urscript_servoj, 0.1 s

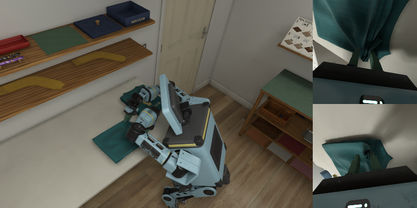R joints 110 44 -79 103 -94 67 -95, 567 -129 51, 24 43 -87, -40 -77 -49, 29. L joints 136 -11 -105 97 96 -99 75, 397 -43 50, 24 42 -88, -41 -77 -48, 29. Torso joints 363. Base. Camera 84 1009 1456, 16 -70 -70, -95 -30 8
servoj([1.9238, 0.7639, -1.3738, 1.7912, -1.6490, 1.1625, -1.6522]) # right
rq_move(187) # right
servoj([2.3710, -0.1835, -1.8253, 1.6852, 1.6724, -1.7299, 1.3143]) # left
rq_move(187) # left
set_torso([0.363])
set_base([0.000, 0.000, 0.0000])

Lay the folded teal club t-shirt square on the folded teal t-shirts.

servoj([1.9512, 0.7829, -1.3692, 1.8135, -1.6267, 1.2112, -1.6447]) # right
rq_move(169) # right
servoj([2.3687, -0.1940, -1.7798, 1.6677, 1.6845, -1.7464, 1.3146]) # left
rq_move(168) # left
set_torso([0.362])
set_base([0.000, 0.000, -0.0001])
